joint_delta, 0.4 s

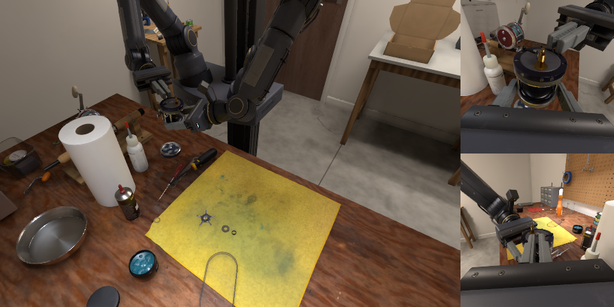R joints -14 31 2 122 115 50 14, 445 85 196, 36 93 -10, 93 -36 6, 6. L joints 26 26 10 115 62 55 42, 459 124 126, 30 -89 -34, -95 -32 0, 69. Torso joints 529. Base. Camera 898 632 594, -60 -41 -69, -56 83 0

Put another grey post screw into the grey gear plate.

R500490501501495496509507 L501500500500501501499490 B500500500
